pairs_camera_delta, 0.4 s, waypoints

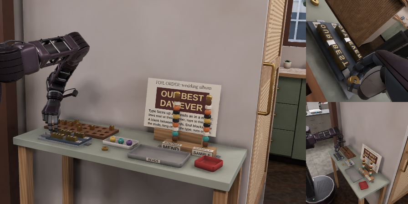R -400 106 1447, -5 98 21, 0 21 -98, 14, tips 13 26 104, 21 51 105, 4 55 106, -8 33 50, -18 33 45. Base. Camera 462, 5 -98 -21

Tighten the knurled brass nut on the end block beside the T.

position x=-2 y=+0 z=-1 rotation rx=-0.7 ry=+12.1 rz=+2.6 grip=-14 thumb thumb_x=+3 thumb_y=+16 thumb_z=-5 index index_x=-3 index_y=-5 index_z=-2 middle middle_x=+1 middle_y=-10 middle_z=-4 ring ring_x=+0 ring_y=+1 ring_z=-2 little little_x=+0 little_y=+1 little_z=-2 | base forward=+0 left=+0 turn_left=+0.0
